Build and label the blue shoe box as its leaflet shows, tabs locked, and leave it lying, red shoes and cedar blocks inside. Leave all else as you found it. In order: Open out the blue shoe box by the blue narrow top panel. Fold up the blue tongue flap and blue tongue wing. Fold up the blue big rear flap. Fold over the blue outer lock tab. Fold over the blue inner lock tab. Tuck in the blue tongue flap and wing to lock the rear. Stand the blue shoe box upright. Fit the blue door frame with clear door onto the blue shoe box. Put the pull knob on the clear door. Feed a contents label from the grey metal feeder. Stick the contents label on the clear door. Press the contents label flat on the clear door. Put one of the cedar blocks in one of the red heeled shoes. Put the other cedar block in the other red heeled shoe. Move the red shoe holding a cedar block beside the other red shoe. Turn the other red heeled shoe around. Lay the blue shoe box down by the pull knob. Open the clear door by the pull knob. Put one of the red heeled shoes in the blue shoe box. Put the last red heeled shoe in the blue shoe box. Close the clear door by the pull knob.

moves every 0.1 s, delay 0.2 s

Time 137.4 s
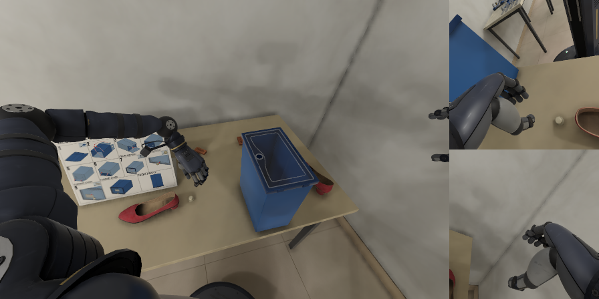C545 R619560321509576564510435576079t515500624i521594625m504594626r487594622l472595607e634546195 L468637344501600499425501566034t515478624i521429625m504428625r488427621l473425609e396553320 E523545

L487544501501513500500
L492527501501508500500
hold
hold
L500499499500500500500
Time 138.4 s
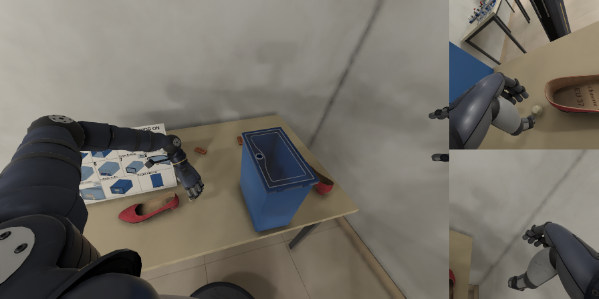C545 R619560321509576564510436576079t515500624i521594625m504594626r487594622l472595607e634546195 L462659344500600500439500579035t514479624i521428625m504428625r488427621l473425609e404563325 E523545

L501516499
L500507500
L500502500
hold
hold
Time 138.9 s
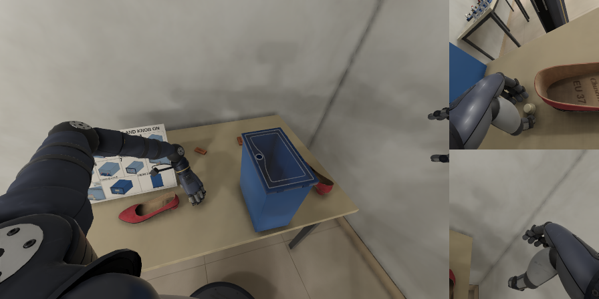C545 R619561321509576564511436576079t515500624i521594625m504594626r487594622l472595607e634547195 L463669343500600500439500579035t514479624i521428625m504428625r488427621l473425609e408569327 E523545

Lt501497500i500503500m500503500r500504500l500504500
Lt501496500i500504500m500504500l500505500
Lt500496500m500504500r500505500l500505500
Lt500497500i500504500m500504500r500504500l500505500
Lt500497500m500504500r500504500l500505500
Lt500497500i500504500m500504500r500504500l500505500
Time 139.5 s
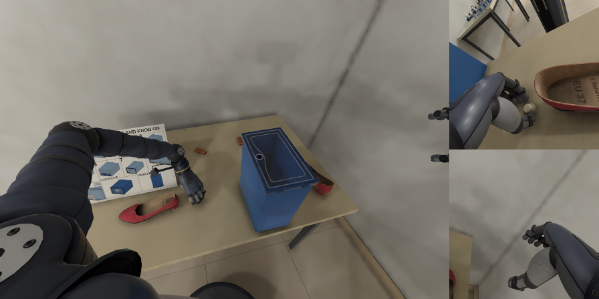C545 R619561321509576564510436576079t515500624i521594625m504594626r487594622l472595607e634547195 L463669343500600500439500579028t515475624i521432625m504432625r488431621l473430609e408569327 E523545

Lt500497500i500504500m500504500r500504500l500505500
Lt500497500i500504500m500504500r500504500l500505500
Lt500496500i500504500m500504500r500504500l500505500
Lt500496500i500504500m500504500r500505500l500505500
Lt500496500i500504500m500504500r500505500l500505500
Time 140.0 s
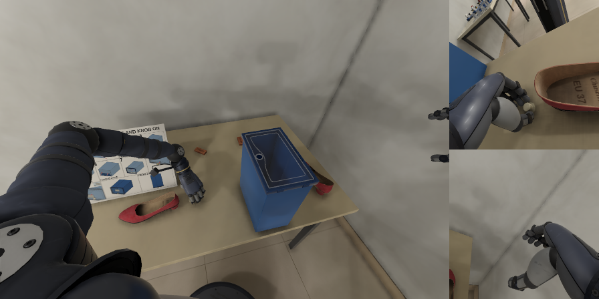C545 R619561321509576564510436576079t515500624i521594625m504594626r487594622l472595607e634547195 L463669343500600500439500579018t515471624i521438625m504438625r488438621l472438609e408569327 E523545

Lt500501500i500499500m500504500r500505500l500505500
Li500499500m500504500r500505500l500505500
Lt500498500i500501500m500499500l500501500
Lt500493498i500504499m500500499
Lt500492498i500505499
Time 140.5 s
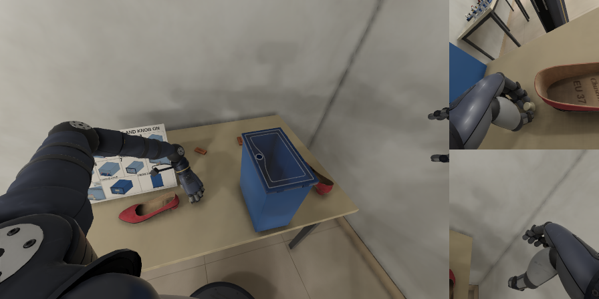C545 R619561321509576564510436576079t515500624i521594625m504594626r487594622l472595607e634547195 L463669343500600500439500579013t515470624i521439625m504444625r488446622l472446609e408569327 E523545

hold
Lt501494499i500505499m500502500
Lt501492498i499506498
Lt502491498i499507498m500502499
hold
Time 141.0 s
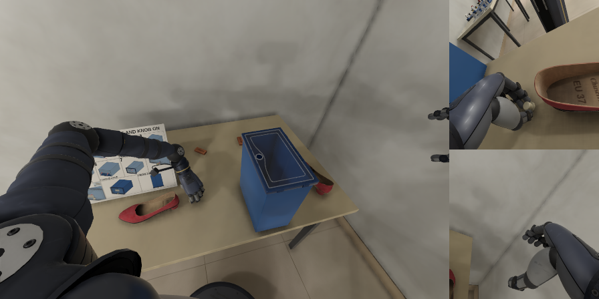C545 R619561321509576564510436576079t515500624i521594625m504594626r487594622l472595607e634547195 L463669343500600500439500579010t515467624i521440626m504443625r488447621l472445609e408569327 E523545

L500497500t502490498i500507498m500503499r500501500l501501500
L504478499500499500500
L509458499i500509497
L512449499500498500500e488475496
L512449499t502489497i499510497e490475496
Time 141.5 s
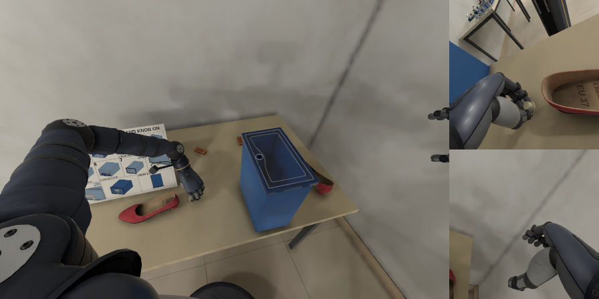C545 R619561321509576564510436576079t515500624i521594625m504594626r487594622l472595607e634547194 L465663343500600500438500579008t515466624i521440626m504445624r488448621l473446609e407567326 E523545

L512449499499498500500t502488496m500501499e489478494
L512449499499498500500t502487495i499511496m500502499e490481494
L511450499500498500500e494480495
L511450499500498500500t502488496i499512496
L511449498499497500500
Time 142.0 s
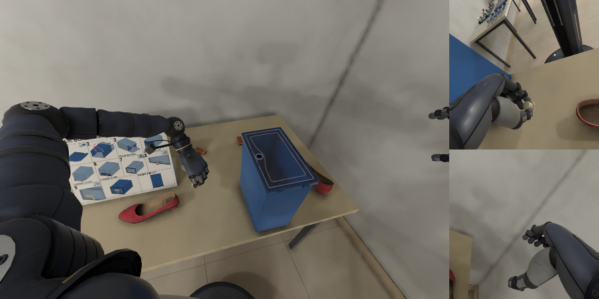C545 R619560321509576564510435576079t515500624i521594625m504594626r487594622l472595607e634547195 L471634343500600500436500576007t515465624i521440626m504446624r488448621l473446609e401554323 E523545

L512449499
L512450499500498500500e501484499
L512450499500498500500e502481499
L516451499500498500500e507481502
L522455498499498500500e513483506
